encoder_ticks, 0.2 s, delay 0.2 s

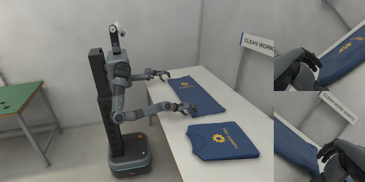R joints -20 27 -12 115 -12 -23 36, 529 -293 844, 54 2 -84, 84 2 54, 53, tips 17 12 123, 27 81 124, 6 81 125, -16 81 121. L joints -23 20 -9 118 -12 -24 30, 514 301 844, 54 2 -84, -84 -1 -54, 52, tips 17 -13 124, 27 -81 125, 6 -81 124, -16 -81 121. Torso joints 660. Base. Camera 94 -1243 1655, 5 86 -51, 99 -12 -11
1819,2355,1913,3358,1915,1787,2460,53,17,12,123,27,81,124,6,81,125,-16,81,121,1783,2276,1940,3386,1908,1772,2386,52,17,-13,124,27,-81,125,6,-81,124,-16,-81,121,660,0,0,2048

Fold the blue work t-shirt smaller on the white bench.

1784,2395,1914,3427,1940,1738,2467,53,17,12,123,27,81,124,6,82,124,-16,81,120,1748,2316,1935,3454,1922,1721,2404,52,17,-13,124,27,-81,125,6,-81,124,-16,-82,121,660,0,0,2048
